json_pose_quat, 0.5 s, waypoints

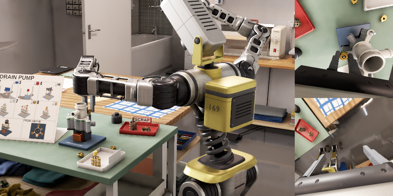R 369 -349 360, 0 0 -100, 0 -100 0, 110. L 541 185 135, -1 4 -100, 2 100 3, 25. Base. Camera -958 1225 704, 71 -65 -27, -68 -73 0
{"right": {"position": [0.369, -0.349, 0.360], "rotation": [0.000, -1.000, 0.001, 0.000], "gripper": 0.110}, "left": {"position": [0.541, 0.185, 0.135], "rotation": [0.007, -0.010, -1.000, -0.018], "gripper": 0.025}, "base": [0.000, 0.000, 0.000]}

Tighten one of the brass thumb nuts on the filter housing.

{"right": {"position": [0.370, -0.350, 0.359]}, "left": {"position": [0.542, 0.185, 0.135], "rotation": [0.012, -0.258, -0.966, -0.020], "gripper": 0.040}}
